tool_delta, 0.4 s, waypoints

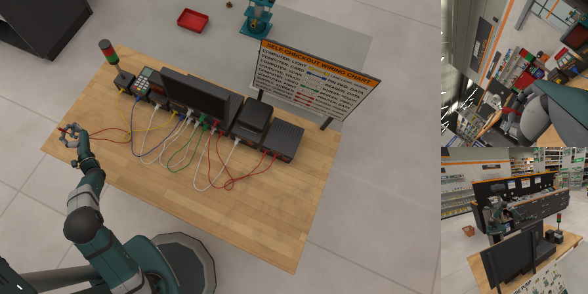R -641 1015 448, -91 -15 39, 39 0 92, 0, tips 18 35 107, 19 56 108, 7 45 62. Base. Camera 2088, 0 94 35, 100 0 0

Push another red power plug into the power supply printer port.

R602502505502525501499t502512493i502488492m500499500 B500500500
